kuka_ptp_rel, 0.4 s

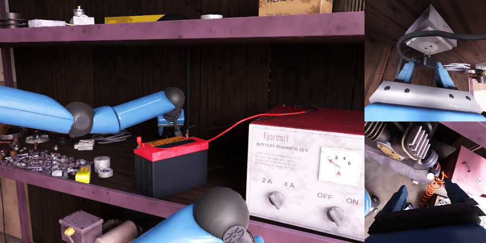R joints 8 31 91 20 -99 104, 671 -225 806, 40 28 -87, 90 -31 31, 94. L joints 14 64 39 -43 -82 64, 751 539 918, 13 73 -67, -98 18 0, 52. Torso joints 492. Camera 401 -655 1216, 32 93 -21, 95 -32 0

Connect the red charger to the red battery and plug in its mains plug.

L: PTP_REL {A1 -0.09, A2 -0.67, A3 0.74, A4 -0.02, A5 -0.12, A6 0.02}
L: GRIP(43.0)
